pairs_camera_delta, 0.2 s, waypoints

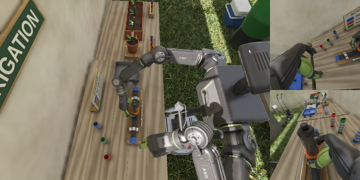R -5 136 916, 66 53 53, -35 84 -41, 56, tips 17 10 125, 24 81 125, 6 81 125, -10 43 56, -22 41 51. L 80 219 583, -1 44 90, 98 -15 9, 68, tips 15 -6 125, 24 -88 126, 7 -88 125, -10 -40 66, -22 -39 59. Base. Camera 983, 1 -44 -90

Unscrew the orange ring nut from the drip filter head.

R: position x=-1 y=+1 z=-1 rotation rx=-0.1 ry=+11.0 rz=+23.4 grip=+18 thumb thumb_x=-1 thumb_y=-9 thumb_z=-1 index index_x=+0 index_y=+9 index_z=+0 middle middle_x=+0 middle_y=+8 middle_z=+0 ring ring_x=+0 ring_y=-3 ring_z=+7 little little_x=+1 little_y=-2 little_z=+7 | L: position x=+0 y=+0 z=+0 rotation rx=+0.3 ry=+0.2 rz=+0.4 grip=-1 thumb thumb_x=+0 thumb_y=+0 thumb_z=+0 index index_x=+0 index_y=+0 index_z=+0 middle middle_x=+0 middle_y=+0 middle_z=+0 ring ring_x=+0 ring_y=+0 ring_z=+0 little little_x=+0 little_y=+0 little_z=+0 | base forward=+0 left=+0 turn_left=+0.0
